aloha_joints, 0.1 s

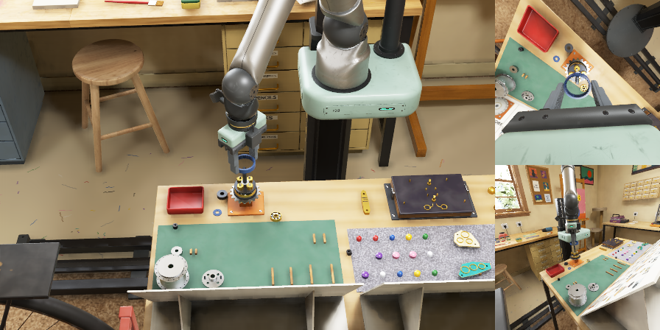R joints 35 23 -1 111 1 47 -81, 420 -274 152, 0 0 -100, -71 71 0, 52. Torso joints 532. Base. Camera 1534 -255 1266, -70 -1 -71, 2 100 -3
[0.613, 0.400, -0.017, 1.932, 0.013, 0.812, -1.421, 0.47, 0.532, 0.000, 0.000, 0.000]

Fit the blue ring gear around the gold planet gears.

[0.613, 0.410, -0.017, 1.935, 0.014, 0.800, -1.421, 0.42, 0.532, 0.000, 0.000, 0.000]
